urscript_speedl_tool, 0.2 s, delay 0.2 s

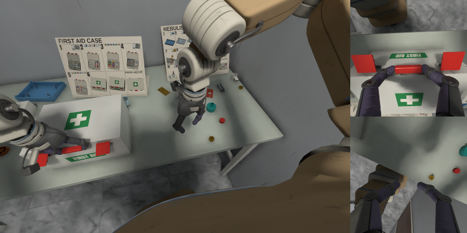R 47 390 258, 0 100 0, 80 0 60, 38, tips 0 -27 146, 0 27 146. L -335 417 184, -4 98 18, -97 0 -22, 55, tips 0 36 146, 0 -36 146. Base. Camera 563, 0 79 61, 100 0 0

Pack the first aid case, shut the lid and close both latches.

speedl(in_tool([0.000, 0.000, 0.000, 0.00, 0.00, 0.00]), a=5) # right
rq_move(179) # right
set_thumb([0.000, 0.000, 0.000]) # right
set_index([0.000, 0.000, 0.000]) # right
speedl(in_tool([0.000, 0.000, 0.000, 0.00, 0.00, 0.00]), a=5) # left
rq_move(106) # left
set_thumb([0.000, 0.033, 0.001]) # left
set_index([0.000, -0.031, 0.000]) # left
set_base([0.000, 0.000, 0.00])
